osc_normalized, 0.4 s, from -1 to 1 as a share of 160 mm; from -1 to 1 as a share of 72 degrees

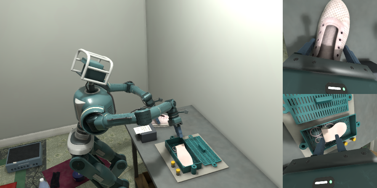R 560 -218 133, 23 -39 -89, 14 -89 42, 35. L 476 129 46, 37 -1 -93, -3 -100 0, 92. Base. Camera 205 -1525 1133, 8 88 -46, 99 -11 -4

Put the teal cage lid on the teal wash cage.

[0.217, -0.267, 0.322, 0.245, -0.066, 0.054, 0.37, 0.000, 0.000, 0.000, 0.000, 0.000, 0.000, -0.50, 0.000, 0.000, 0.000]
